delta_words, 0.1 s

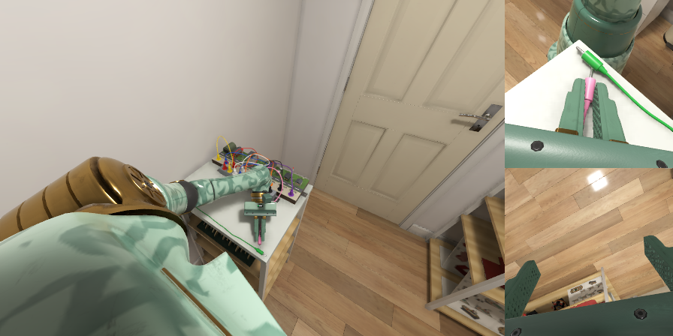R 449 201 -227, 0 100 0, -64 0 77, 110. L 25 605 313, -2 61 -79, -100 -1 2, 10. Base. Head 50 42. Camera 621, 0 67 74, 100 0 0

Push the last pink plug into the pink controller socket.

R right 0 L right 6 up 41 away 11 tipaway 3 cw 1 tipright 3 close 10 B500500500
